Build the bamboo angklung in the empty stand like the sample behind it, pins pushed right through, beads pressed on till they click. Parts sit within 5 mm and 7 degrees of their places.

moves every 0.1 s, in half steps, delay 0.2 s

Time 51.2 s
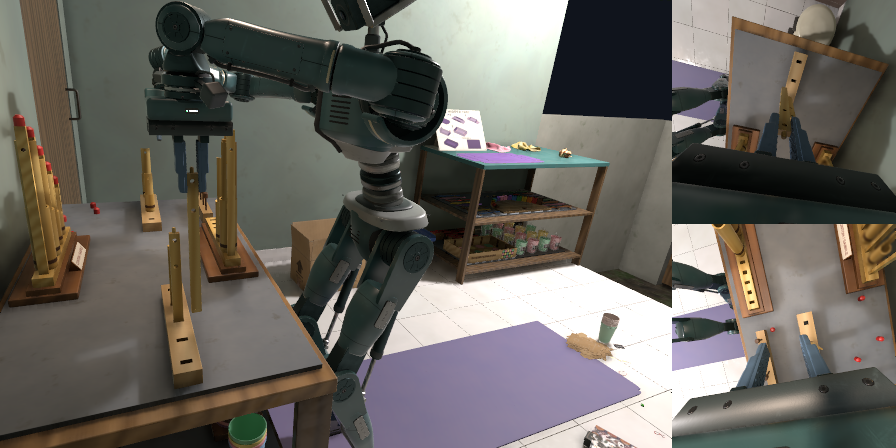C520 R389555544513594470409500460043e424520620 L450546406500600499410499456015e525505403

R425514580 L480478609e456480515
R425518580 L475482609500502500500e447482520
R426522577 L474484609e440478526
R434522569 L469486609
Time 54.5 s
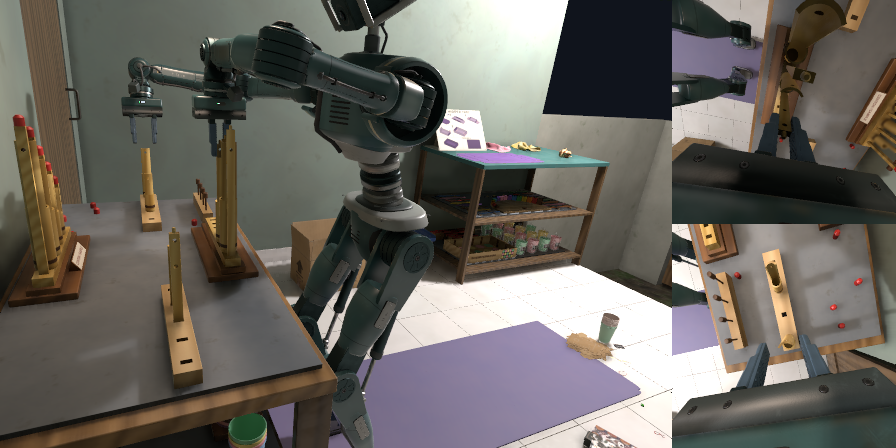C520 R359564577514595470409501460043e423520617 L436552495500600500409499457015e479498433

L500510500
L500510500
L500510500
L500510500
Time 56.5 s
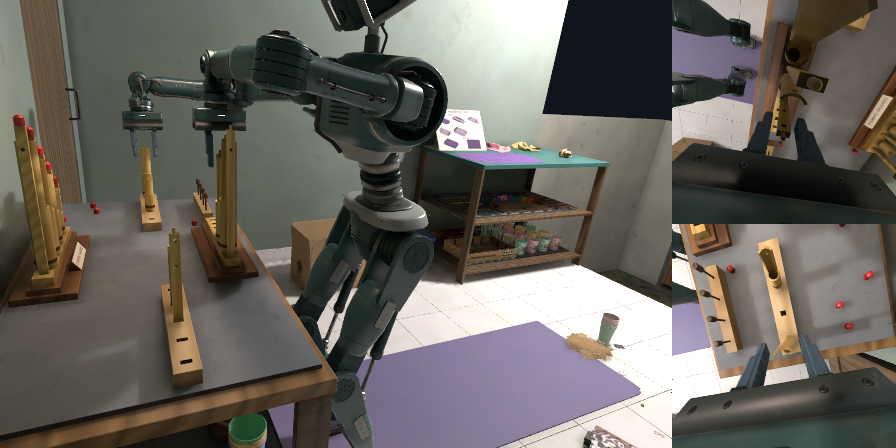C520 R359574577514595471409502459043e423524616 L436558495500600500410500457031e478501433

R500500500500500500463
hold
hold
hold
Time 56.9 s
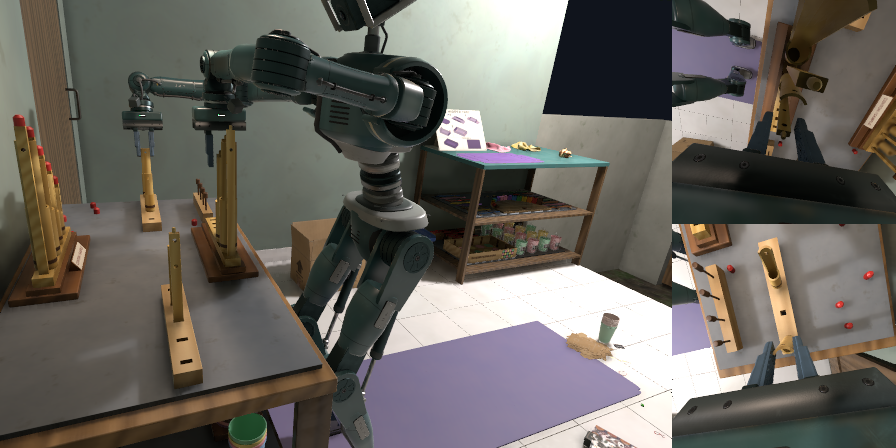C520 R359574577514595471409502459024e423524616 L436558495500600500410500457031e478501433

R500496500 L500496500
R500478500 L500476500
R503458499 L498454499500500500503
R510452491 L495444491
R522458481 L487446479
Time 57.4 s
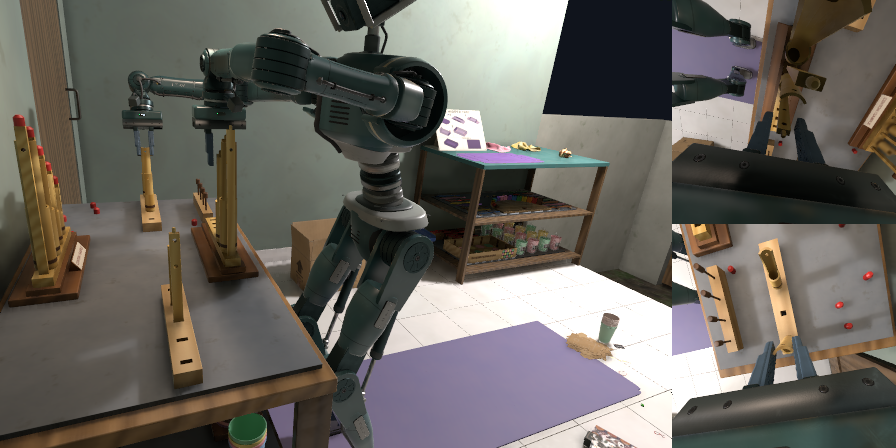C520 R359572577515595471409502459024e423523616 L436556495500600500410500457031e478500433

R540464459 L474460456
R557468440 L461476430
R569478428 L466494410
R575488424 L479506399e536506459
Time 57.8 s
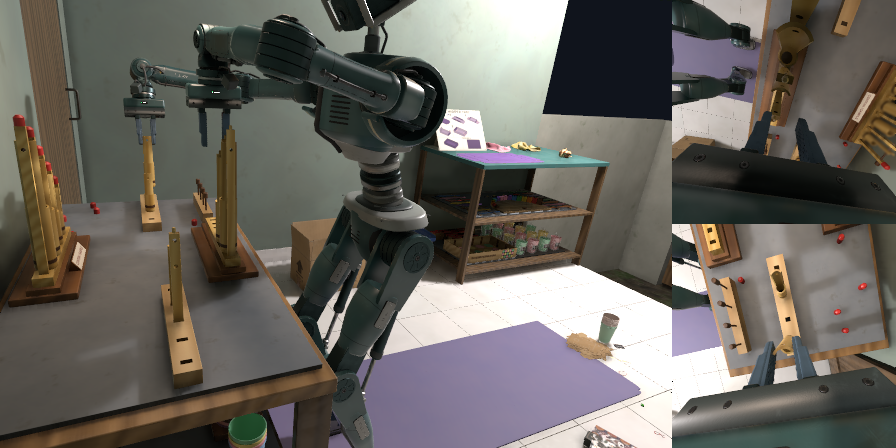C520 R364563573514595471408501460024e424521619 L433545490500600500410500457034e480496432

R579492421 L496516395
R581492422e501496503 L510522395
R582494425 L517526394
R582494425 L519524394
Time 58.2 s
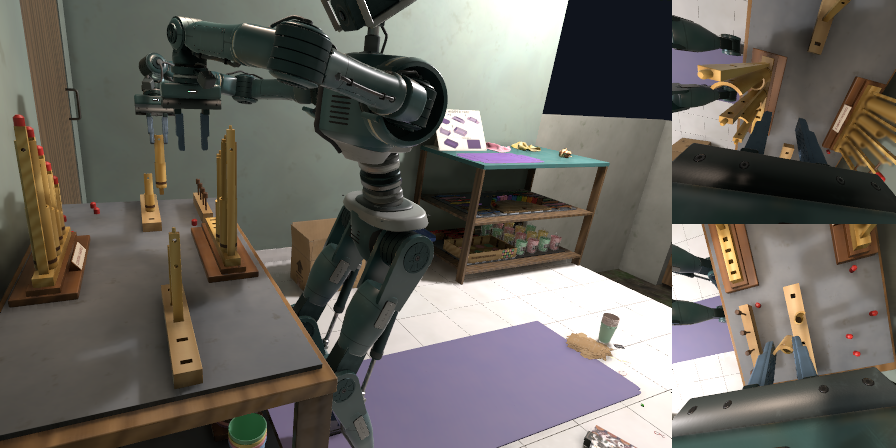C520 R379560557514595471408501460024e426521623 L429546470500600500410500457034e488498424

R582496425 L520522397
R581496427 L520520395
R581496427 L521518393500502500500
R583494427 L522518396
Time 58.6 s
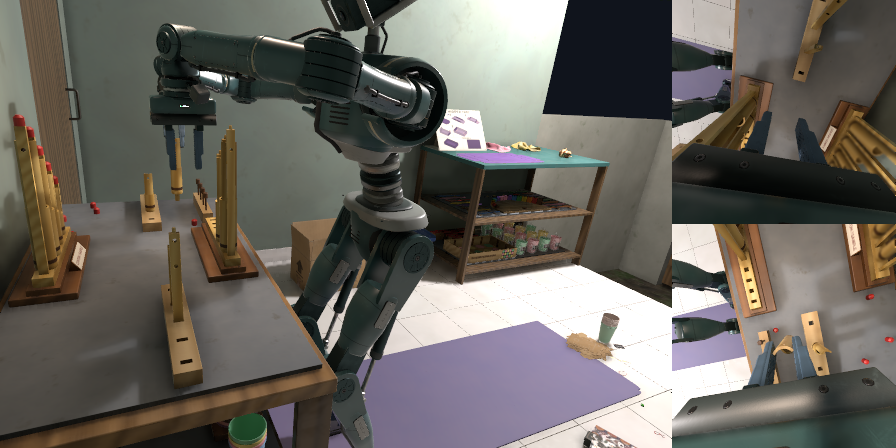C520 R396559540513595471408501460024e425521621 L432551447500600500410500457034e500502414

R581494427 L522518396e545510478
R580494428 L521520398e540506483
R573496434 L519518408
R564498441 L514516423
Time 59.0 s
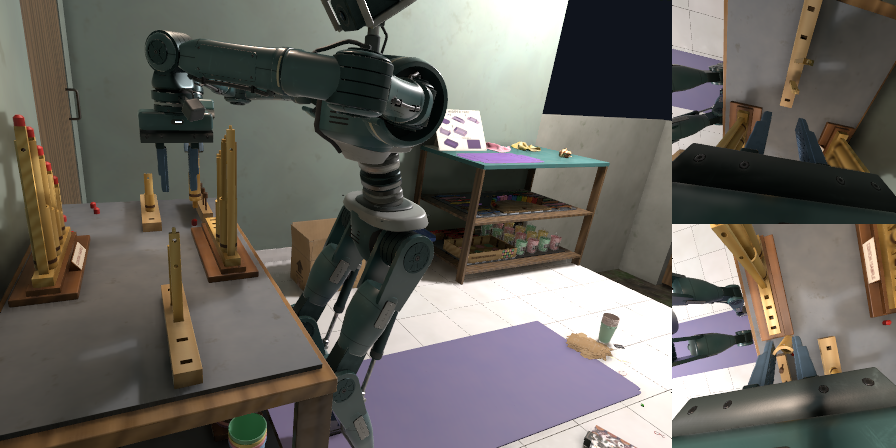C520 R413558524513595471408500460024e421522612 L437555424500600500409500457034e510505408

R548502451 L509522451497500501500
R536508459 L503528477
R528512462 L501518492
R524514460 L501506498
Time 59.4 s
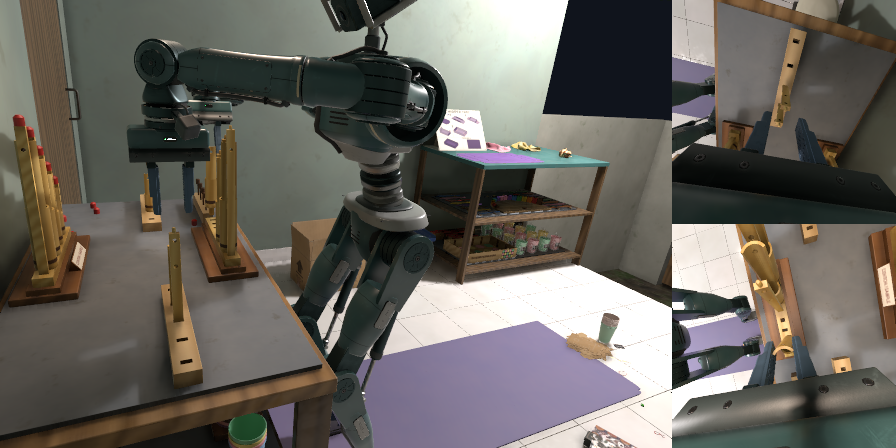C520 R427558511513595470408500460024e417522601 L441559408500600500409500457034e516507405

R521516463e495500467
R516516470
R508510482
hold
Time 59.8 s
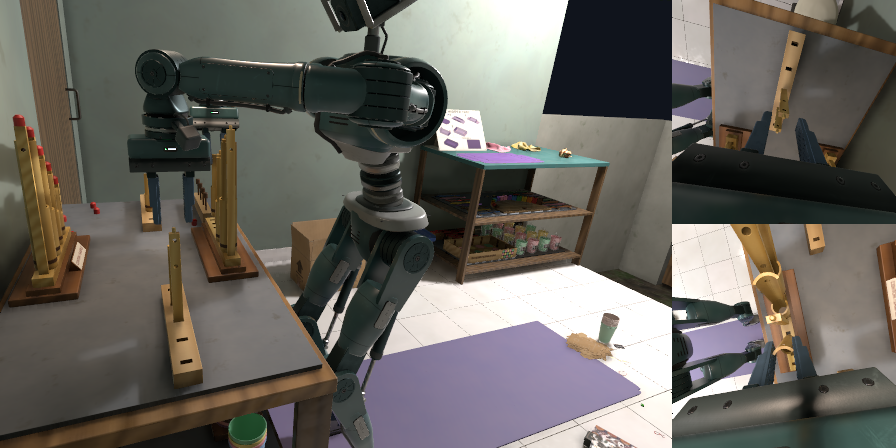C520 R432561503513595470408500460024e416523592 L441562407500600499409499458034e516508405

hold
hold
R501500498
R502502496
R502504496
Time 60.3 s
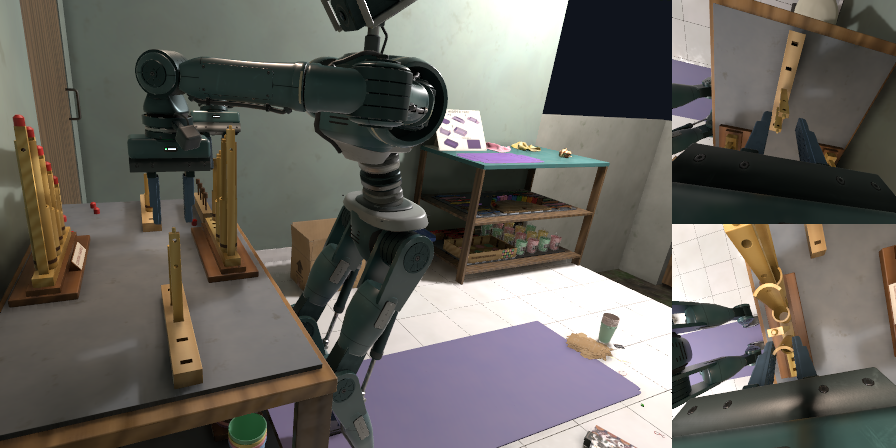C520 R433562501513595470408500460024e416523590 L441562407500600499409499457034e516508405

R501504498
R500504500
R500506500
R500508500
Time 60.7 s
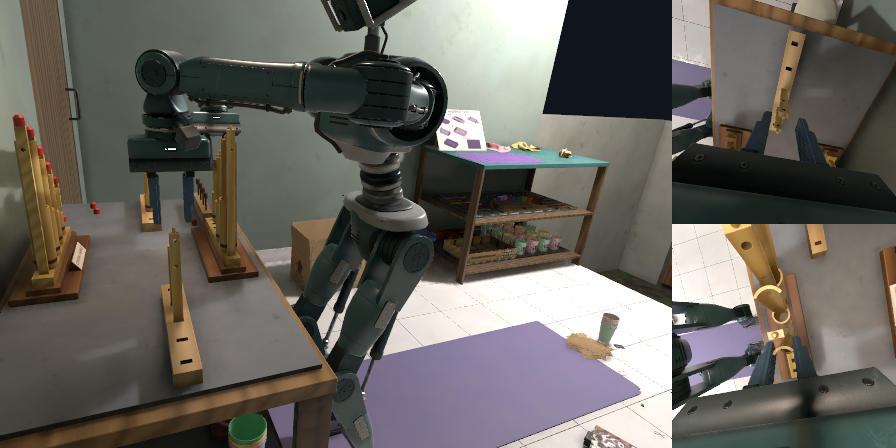C520 R434563500513595470408500460024e416524590 L441562407500600499409499457034e516508405

R500510500
R500510500
R500512500
R500512500
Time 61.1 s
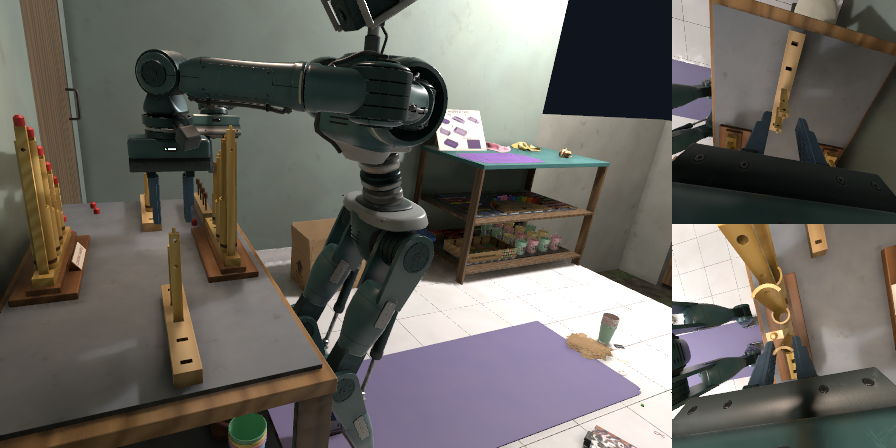C520 R434564500513595470408500460024e416525590 L441562407500600499409499458034e516508405

R500510500
R502510501
R502510501500502500500
R500512500
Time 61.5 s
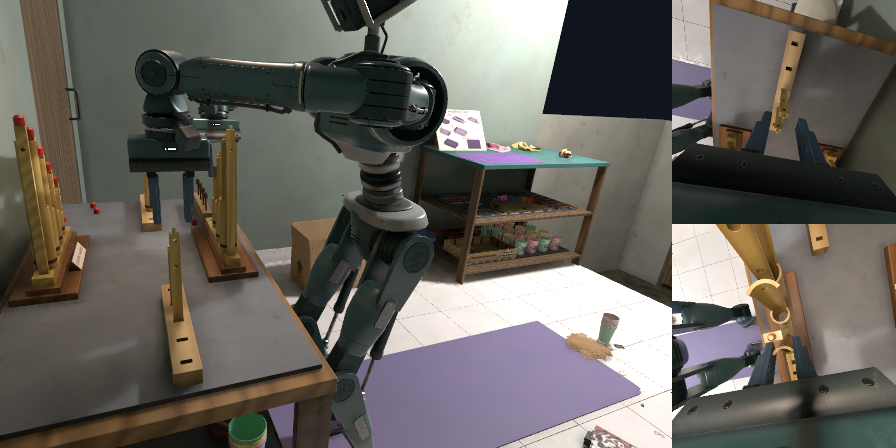C520 R434567500513595470408500460024e416526590 L441562407500600499409499458034e516508405

R500510500
R500508500
hold
hold
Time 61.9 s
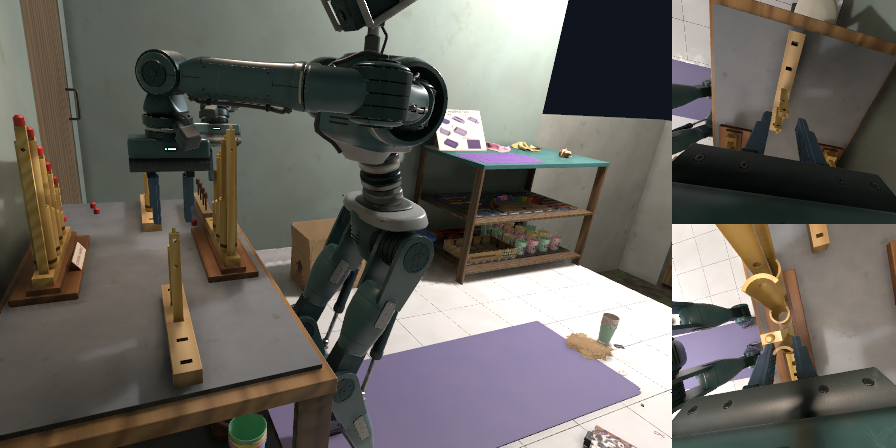C520 R434569500513595470408500460024e416527590 L441562407500600499409499458034e516508405

hold
R500500500500500500516 L500514500
L500528500
L500540500
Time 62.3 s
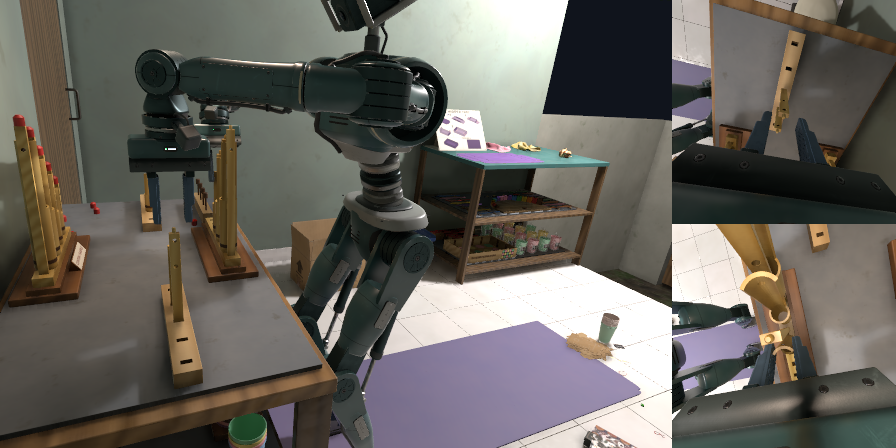C520 R434570500513595470408500460024e416527590 L441562407500600499409499457034e516508405

L500544500
L500538500
R499496502 L500528500500500500466
R497478507
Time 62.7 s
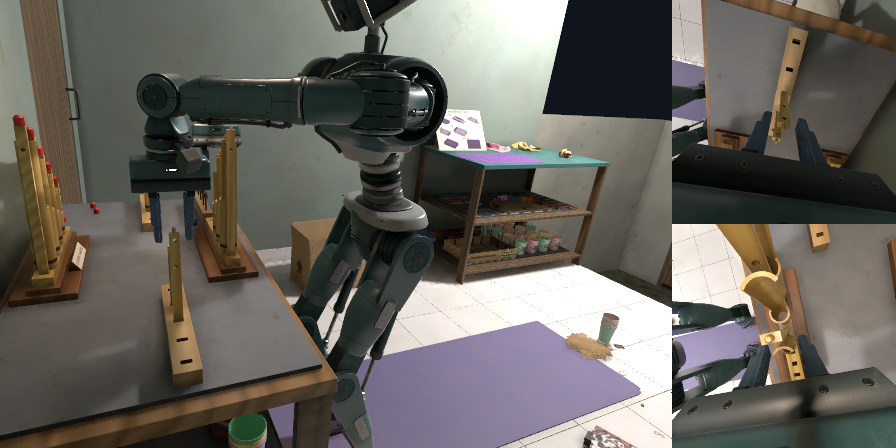C520 R434570500513595470408500460040e416527590 L441570407500600499409500458034e516511405

R491460516 L502506501
R482460525 L500500500
R469472534
R447488546
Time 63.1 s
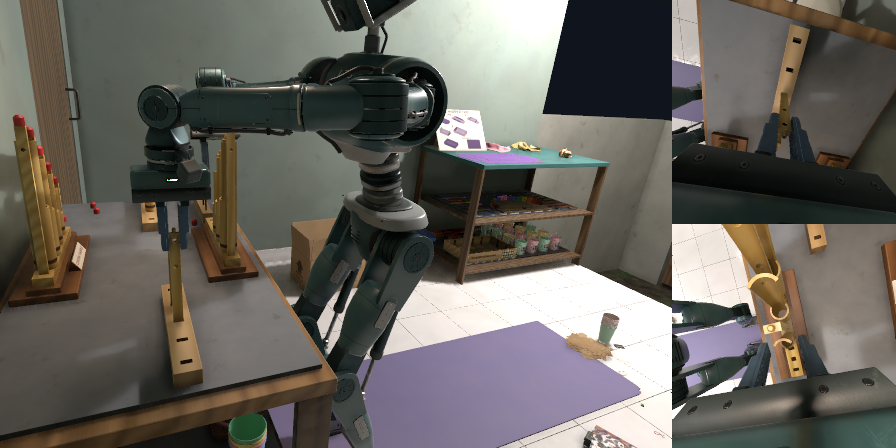C520 R433564502513595470408500461040e416525592 L441573407500600499409499458015e516513405

R425500556
R411506561
R407508561 L500496500
R406512559 L500476500
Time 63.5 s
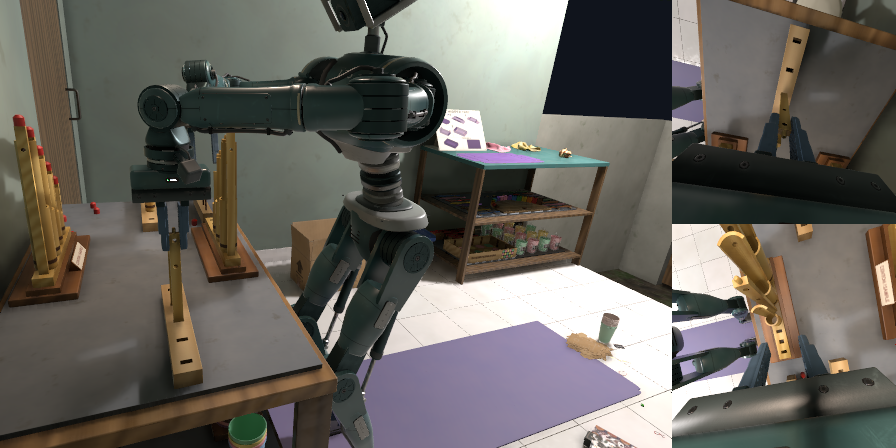C520 R420562513513595470408500461040e418524601 L441573407500600499409500458015e516513405

R406516559 L499456502
R407520561 L502450510
R410522560 L505454522
R410526559 L509456548
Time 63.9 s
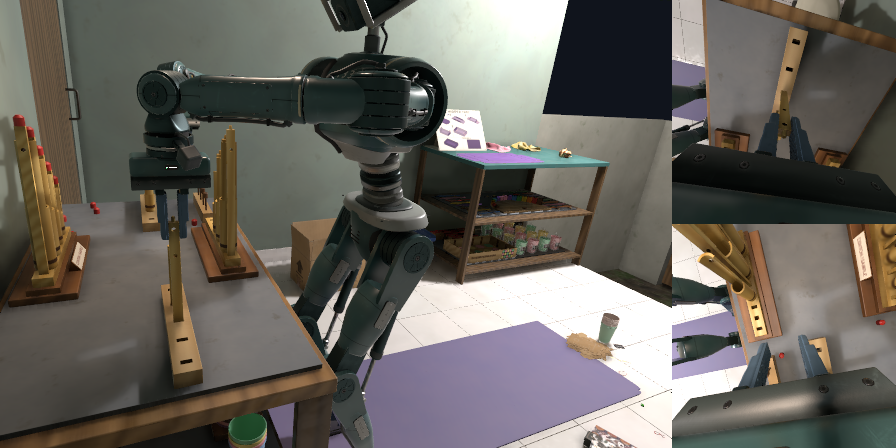C520 R400565526514595470408501460040e420524610 L441567408500600499410499457015e516511405

R412530559 L514456572
R420530556 L508458589e489476506
R433526547 L500462598e475474511
R455526528 L485474603
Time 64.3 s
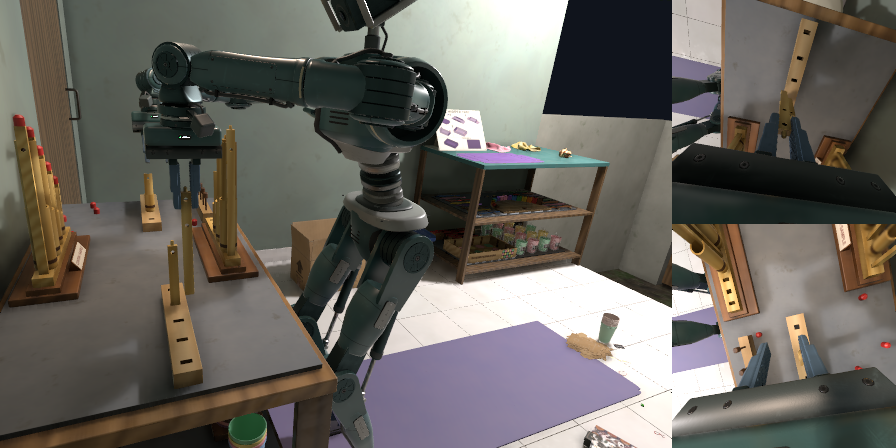C520 R381570539514594470408501460040e422525613 L443557419500600499410499457015e517508405

R476526514 L471484603
R492518503 L462492601
R497506501 L457496601
L457498601
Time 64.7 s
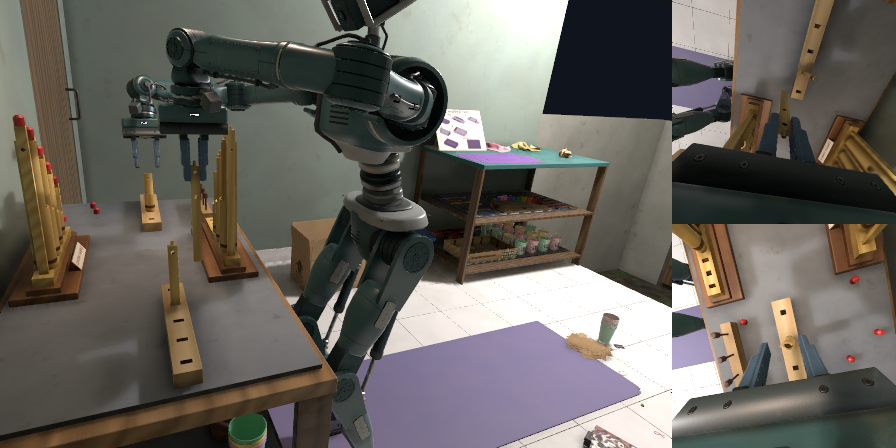C520 R373576545514595471408501460040e421527611 L439552441500600499410499457015e509503409

L455498600e429488552
L455498600e430486559
L455496600
L457498601
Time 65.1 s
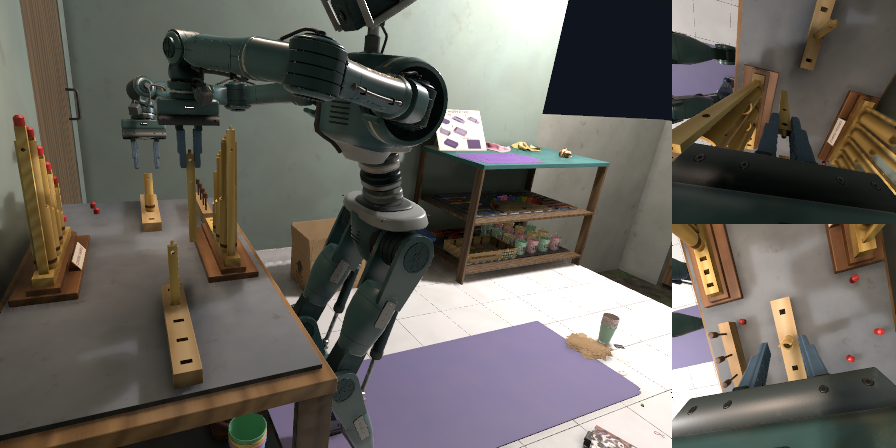C520 R373576545514595471408501460040e421527611 L428552466500600499410500457015e489500422

L461498603
L472500606
L487504608
L505508607
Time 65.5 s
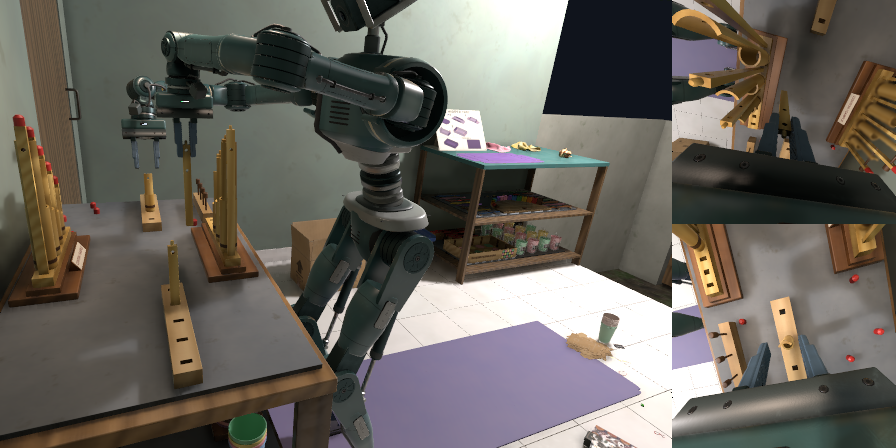C520 R373576545514595471408501460040e421527611 L421551485500600499410500457015e478500433

R500500500500498500500 L517510604
L526512588
L528516565
L529522528
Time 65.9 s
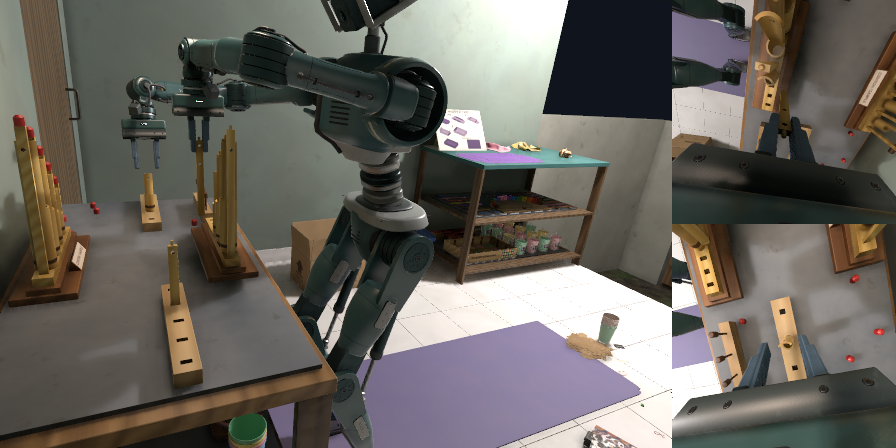C520 R373576545514595471409501460040e421527611 L422553508500600499410499457015e470500448

L528526495
L524524476
L517518471
L509510480
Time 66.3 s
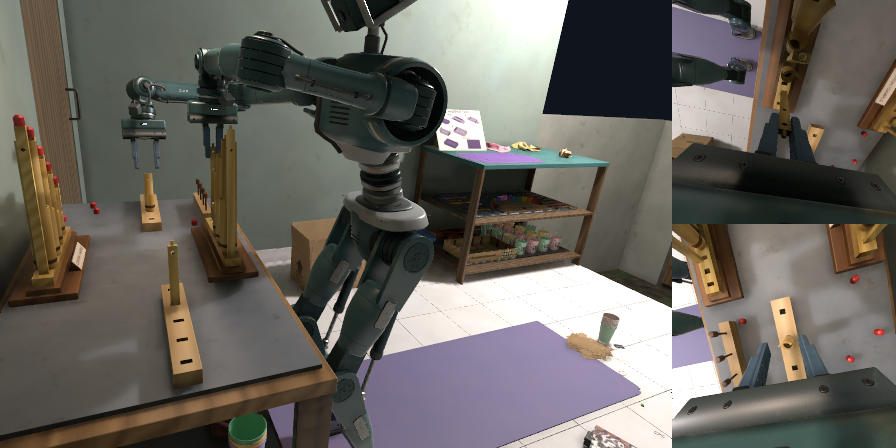C520 R373576545514595471409501459040e421527611 L428558512499600499409499457015e469501450

hold
hold
hold
L500500500
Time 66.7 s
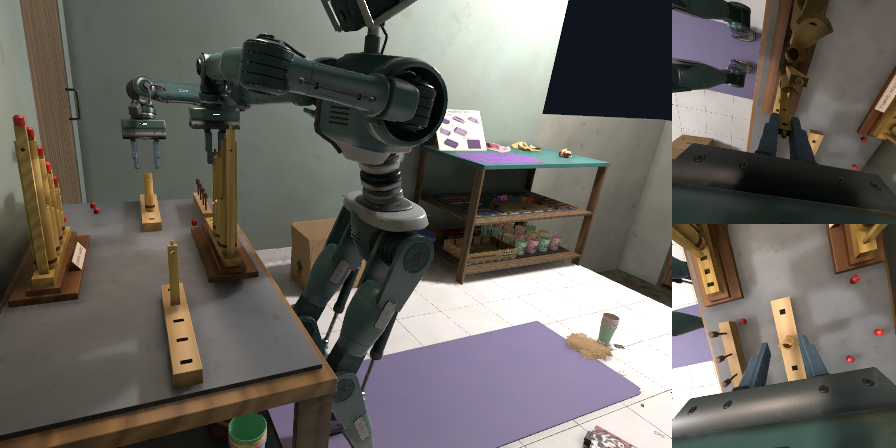C520 R373576545514595471409501459040e421527611 L430560509499600499410499457015e470502446

L502502501
L502506501
L502510501
L500510500
L500510500
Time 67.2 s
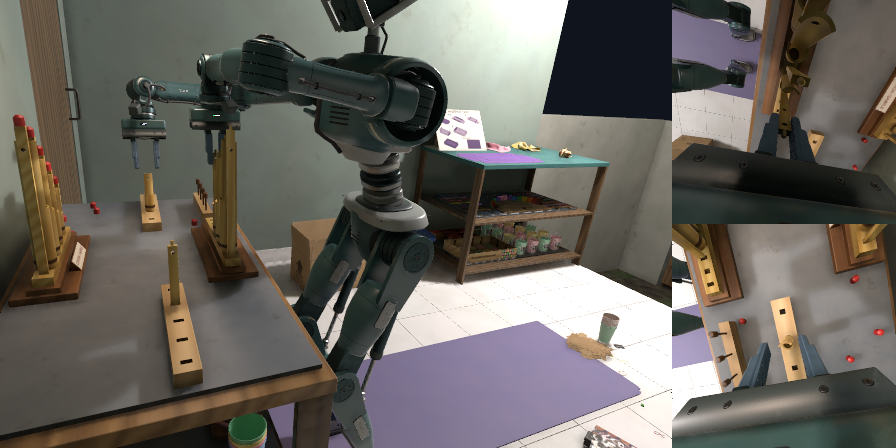C520 R373576545514595471409501459040e421527611 L430560509500600499410499457015e470503446

L500510500
L500512500
L500510500
L500510500
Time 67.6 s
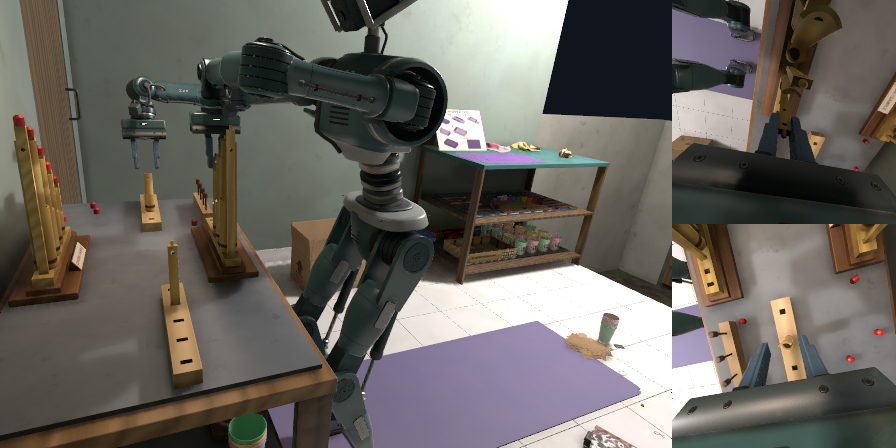C520 R373576545514595471409501459040e421527611 L430563509499600499410499457015e470504446

L500510500
L500510500
L500510500
L500512500
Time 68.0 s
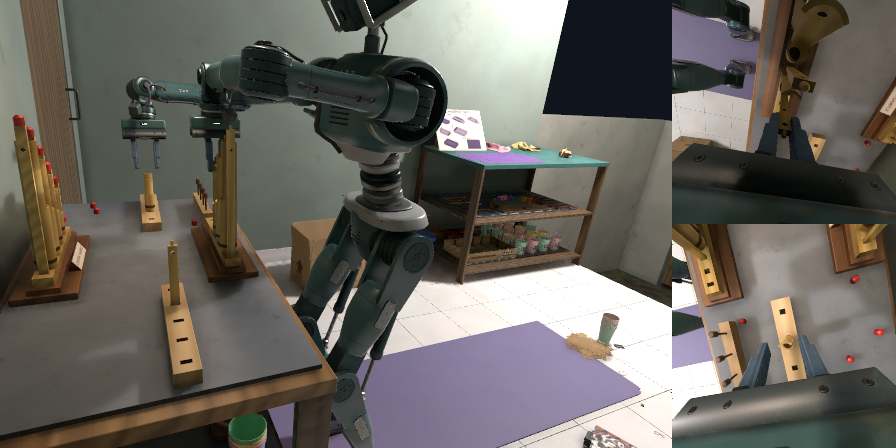C520 R373576545514595471409501459040e421527611 L430565509500600499409499457015e470505446

L500512500
L500510500
L500510500
L500510500
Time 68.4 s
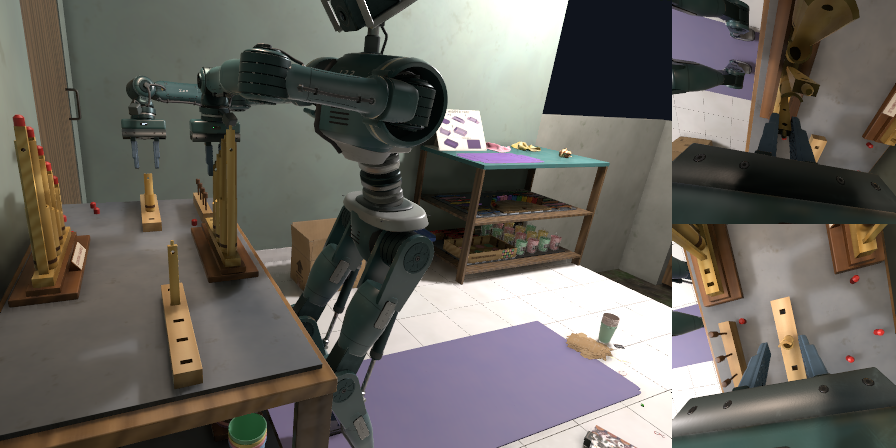C520 R373576545514595471409501459040e421527611 L430567509500600499409499458015e470506445

L500508500
hold
hold
R500522500 L500502500500500500516
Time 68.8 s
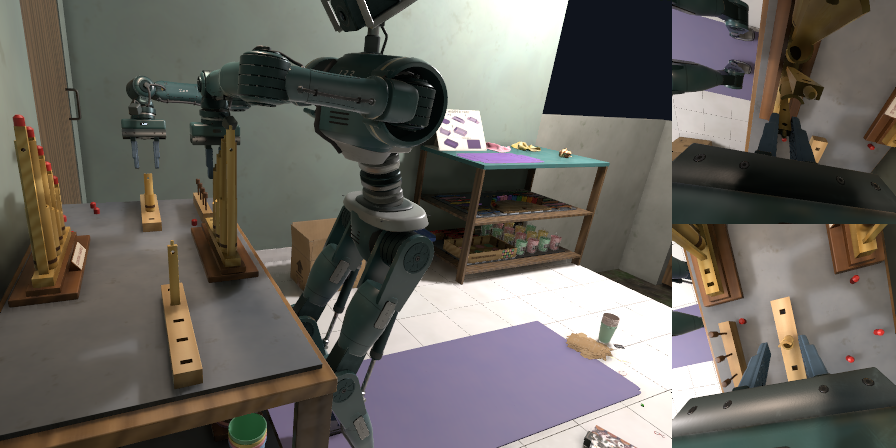C520 R373576545514595471409501459040e421527611 L430569509499600499409499458015e470507446

R501542498
R501548498
R501540498e503510499
R500524500e502502501
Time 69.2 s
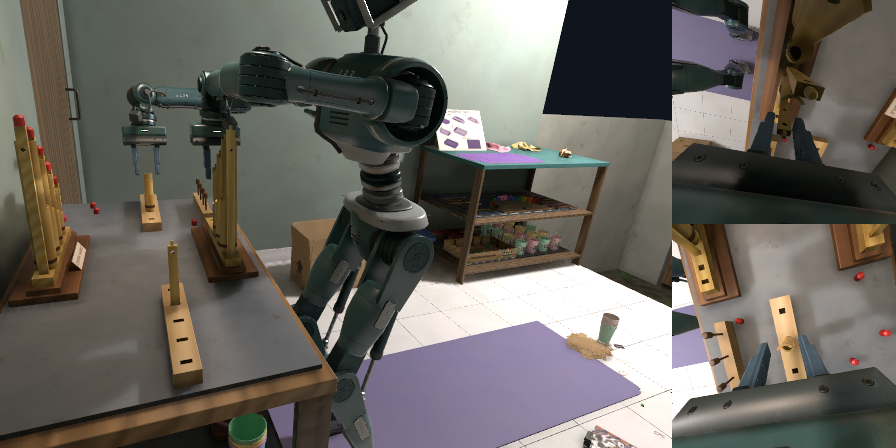C520 R373581545514595471409501459040e421529611 L430569509499600499409499458030e470507446

hold
hold
R500498500499500502460
hold
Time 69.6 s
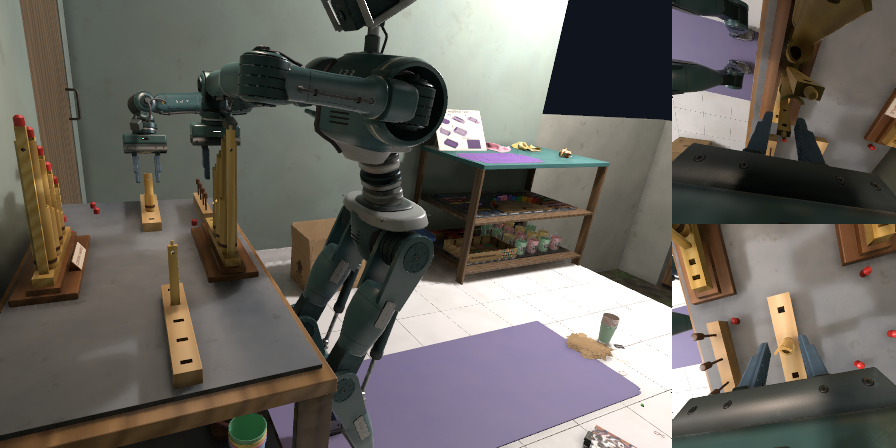C520 R373586545514595471409501459040e422530611 L430569509499600499409499458031e470507446

R500500500
hold
hold
hold
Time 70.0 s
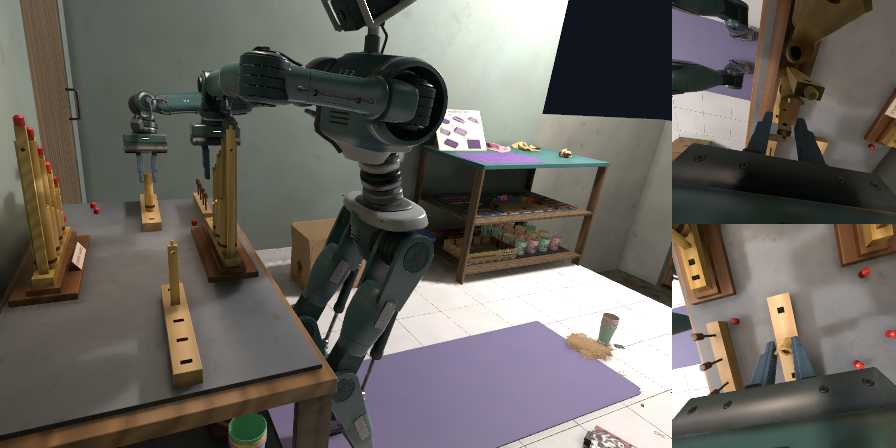C520 R373585545513595471409500459021e422530611 L430569509499600499409499458031e470507446

R500498500 L500496500
R500480500 L500476500
R502462501 L499452497500500500503
R508456497 L493438490
R521464492 L487436481
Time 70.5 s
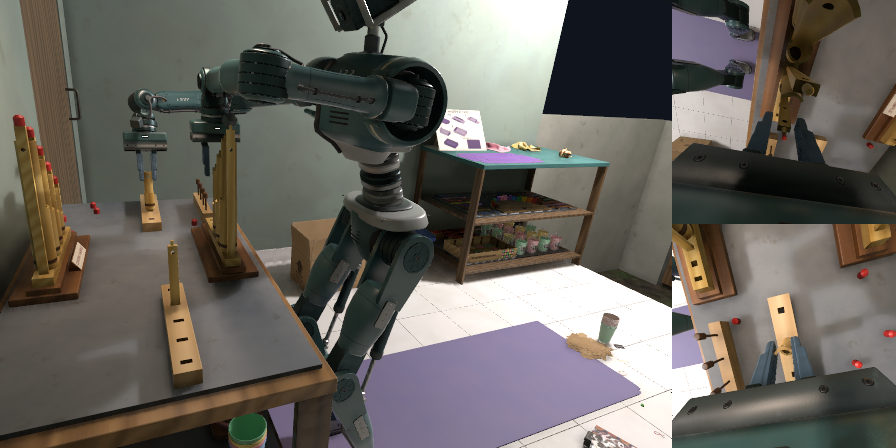C520 R373581545513595471409500459020e422528612 L430564509499600499409499458033e470505445

R540470483 L469456458
R562474475 L458482433
R580474468 L463502411
R590474461 L478510398
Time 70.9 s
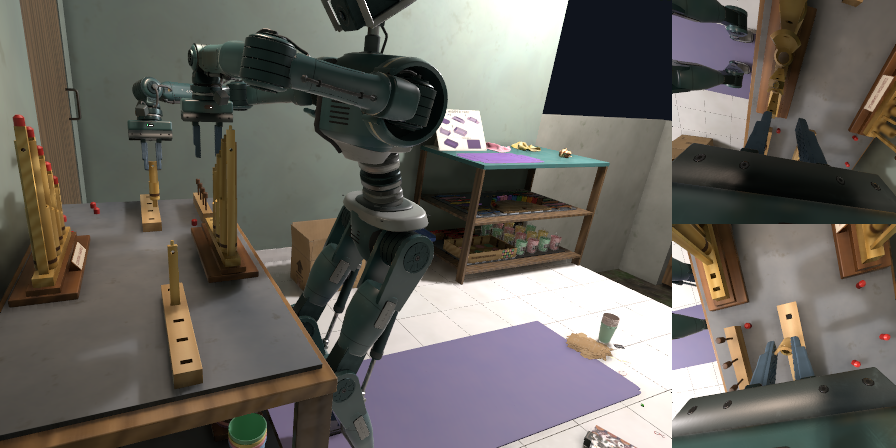C520 R380575542513595471409500460020e422527614 L425555502499600499410499457034e471501444

R592474460 L495516393
R591478457 L510518393e549506434
R590484455 L518520392e553508436
R591492453 L519520393e555508441
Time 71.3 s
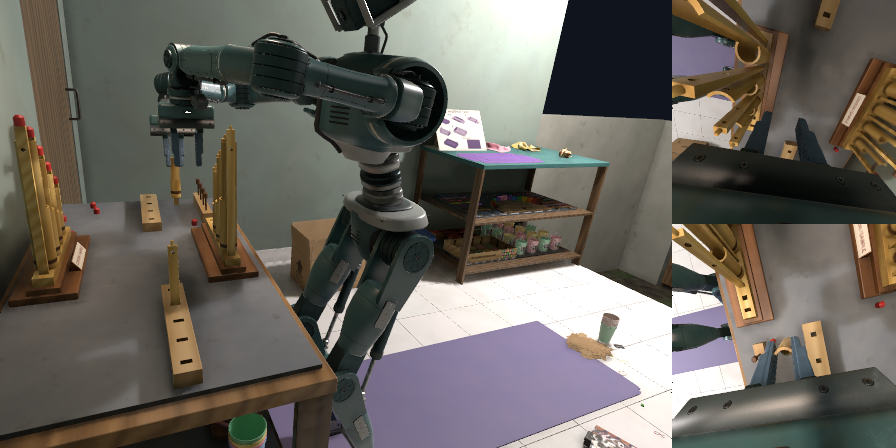C520 R398570534512595470408499460020e424526617 L422557481500600499410499457034e478503433

R589502452 L520524395
R582510453501500498500 L522522396
R568514460 L523524394
R550516467 L523524394
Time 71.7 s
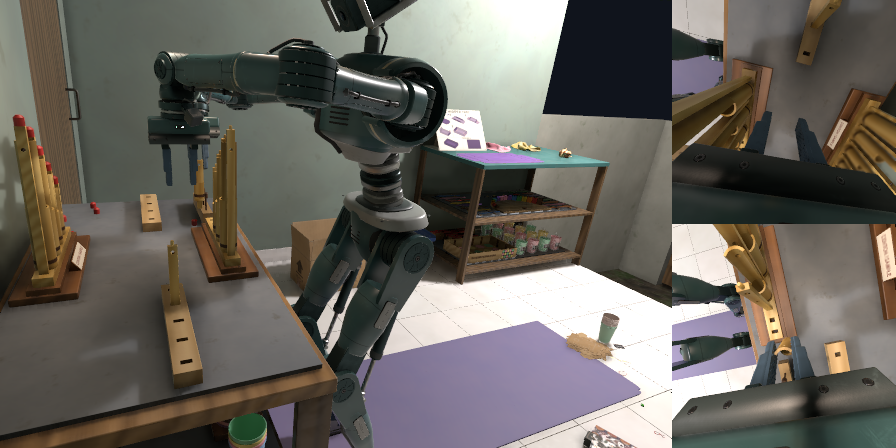C520 R417569523512595470408499460020e422526614 L426562458500600499409499458034e489505420

R531516470 L522524396
R519514471e492500474 L523522399
R507510484e495496487 L522522407
R502502495498500499500e500502496 L517520422
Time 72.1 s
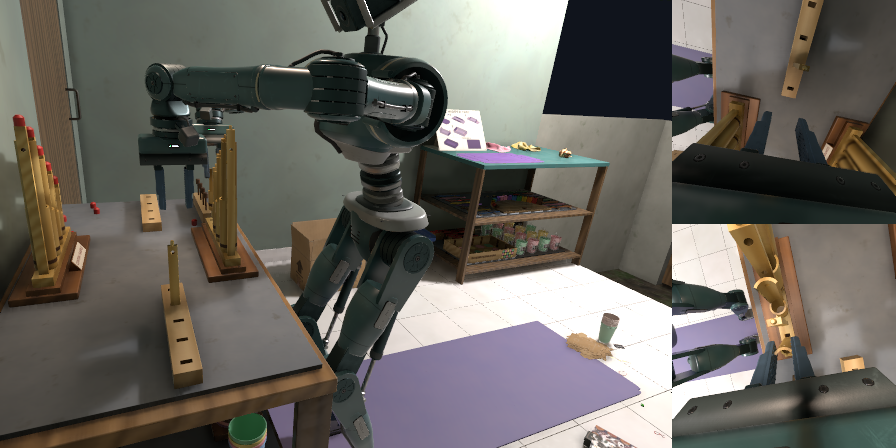C520 R427572516513595471408500460020e420529608 L431567435500600499409499458034e501508412

R500500500e501502503 L511522450
L504522476
L501514492
hold
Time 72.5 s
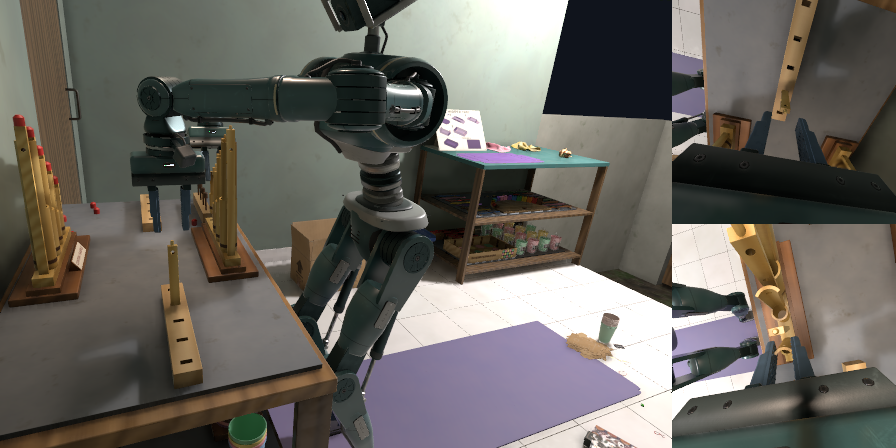C520 R427573515513594470409500460020e420529606 L435572421500600499409500458034e508511408

L500500500
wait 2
R501502498
R502504496
R501508498
R500510500
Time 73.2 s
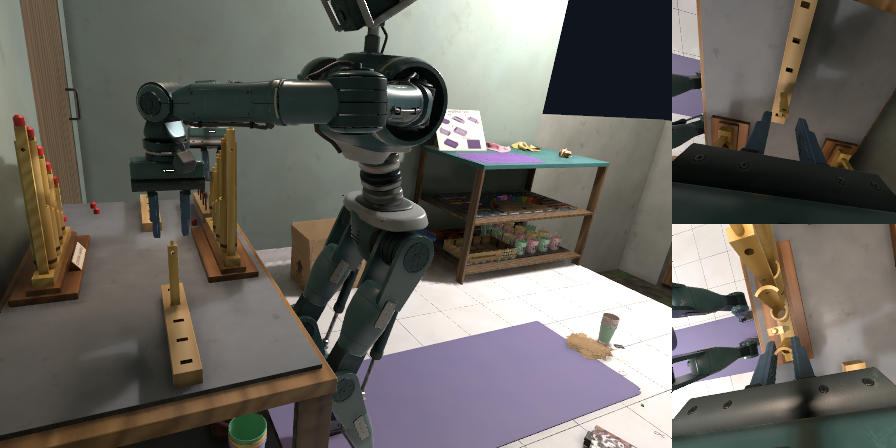C520 R427573515513594470408500460020e420528606 L435573420500600499409499458034e509511408

R500512500
R500512500
R501510498
R500510500
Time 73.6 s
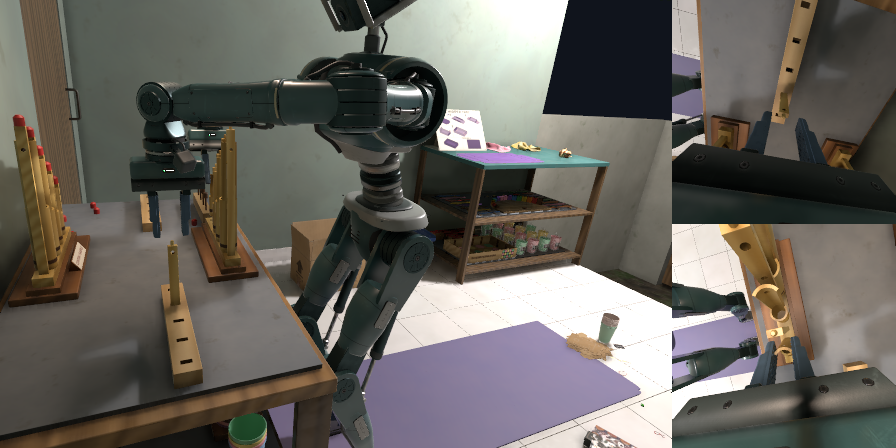C520 R427575514513594470409500460020e420529606 L435573420500600499409499458034e509511408

R500510500
R500512500
R500512500501502503500
R501510498
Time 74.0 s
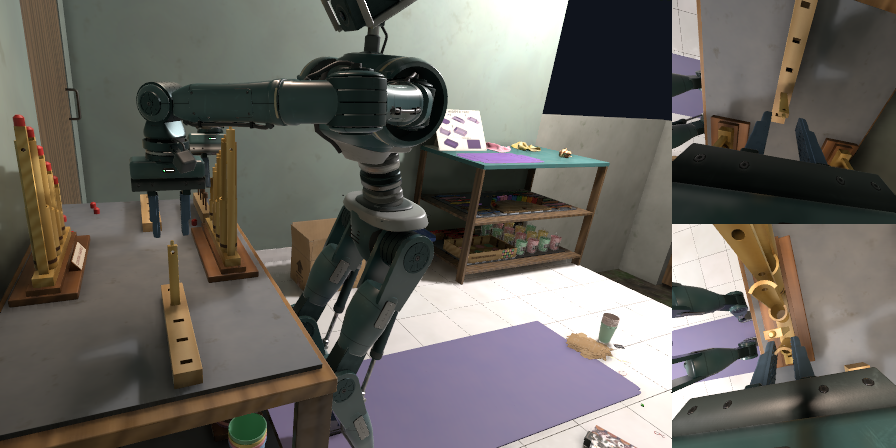C520 R427578514513594470409500460020e420530606 L435573420500600499409499458034e509511408

R500510500
R500510500
hold
R500502500
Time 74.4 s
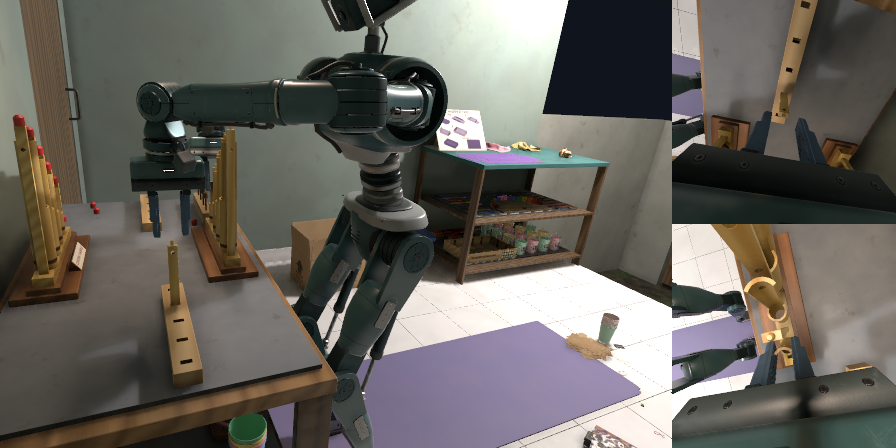C520 R427580514512595470408499460020e420531605 L435573420500600499409499458034e509511408

hold
hold
R500500500500500500516 L500514500
L500530500
L500542500500502500500
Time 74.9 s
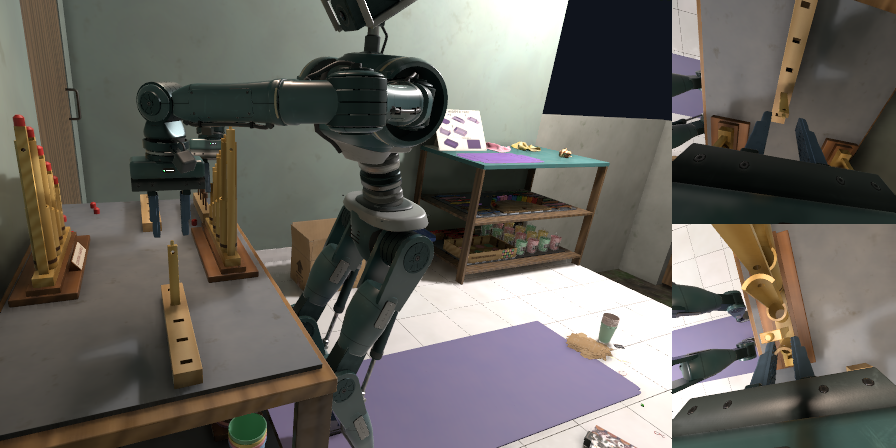C520 R427581514512595470408499460020e420532606 L435573420500600499409499458034e509511408

L500544500
L502538501
R499498502 L500528500500500500466
R497480507 L500514500
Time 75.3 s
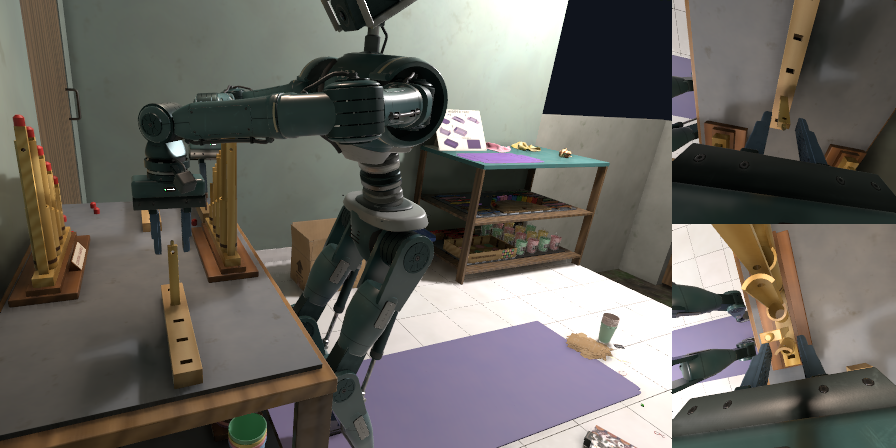C520 R427581514512595470408499460036e420532606 L435581420500600499409499458034e508515408

R493460515500500500495 L500504500
R493460521502500501500
R489472524504500502500 L500500500
R484486537511500505500
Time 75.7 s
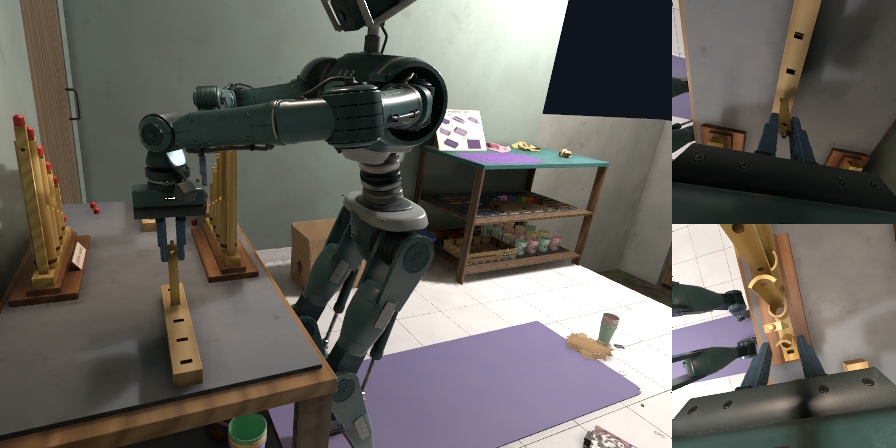C520 R426574517512595470408499460031e420529608 L435584420500600499409499458015e508516408

R476496555516500507500
R465500579525498509500
R457502597532498512500 L500496500
R453504606533500515500 L500476500
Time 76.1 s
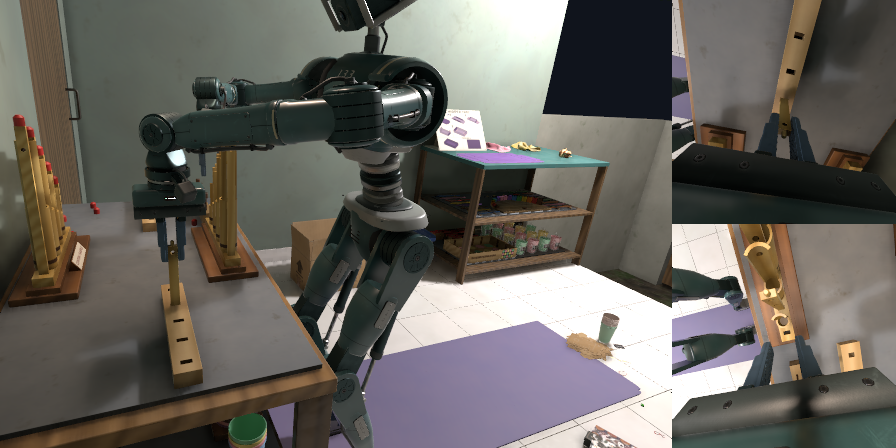C520 R422573526508597479408499460031e421526611 L435584420500600499409500458015e508516408

R452506608535500515500 L499456502
R451510610535500515500 L498448510
R449512609535500515500 L494454524
R449512609535500515500 L486462551e480476511
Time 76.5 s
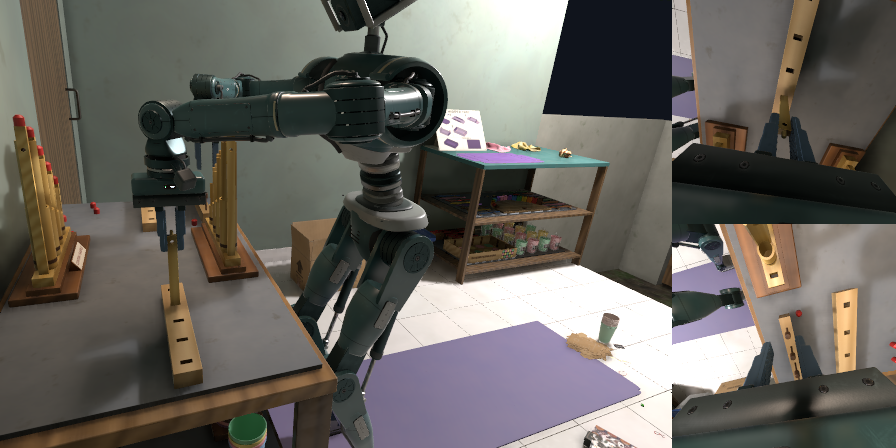C520 R413573549498600503408500460031e424522620 L435578421500600499409499458015e508515408

R449512609535500515500e520486533 L481472577
R449514609535500515500 L476474592
R450512607535500515500 L473476600
R454512602533500515500 L471480603
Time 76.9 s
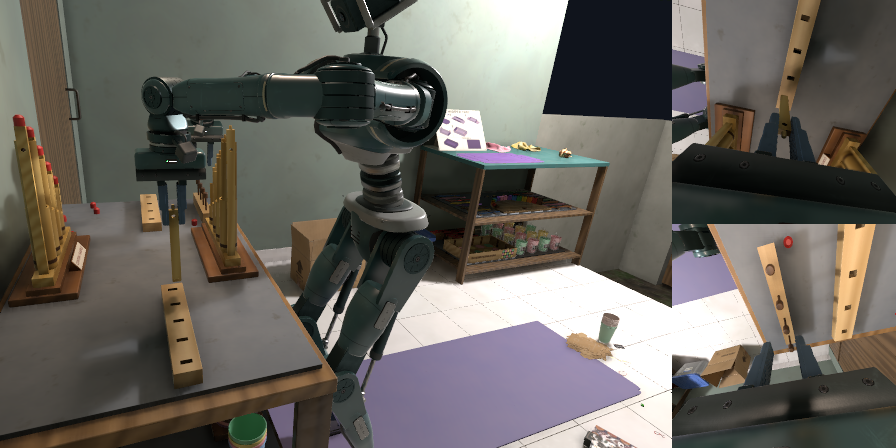C520 R402576572488595528408500460031e429520628 L431570433500600499409499458015e504510410

R456510594531500514500 L471482605
R467506575524500511500 L471486603
R477504551516500507500 L471492603
R489502526509500504500 L469494604
